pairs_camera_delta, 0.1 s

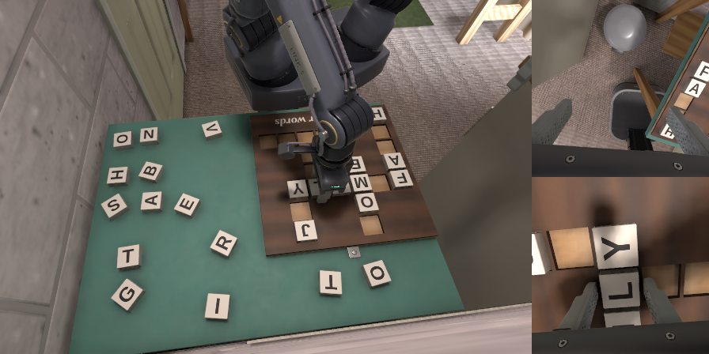R 120 21 658, -2 49 87, -12 -87 48, 53. L 505 -189 536, -1 48 88, -92 33 -20, 110. Base. Camera 615, 1 -48 -88

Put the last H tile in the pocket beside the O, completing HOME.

R: position x=+0 y=-2 z=-4 rotation rx=-0.1 ry=-0.1 rz=+0.0 | L: rotation rx=-0.1 ry=+0.0 rz=+0.0 | base forward=+0 left=+0 turn_left=+0.0
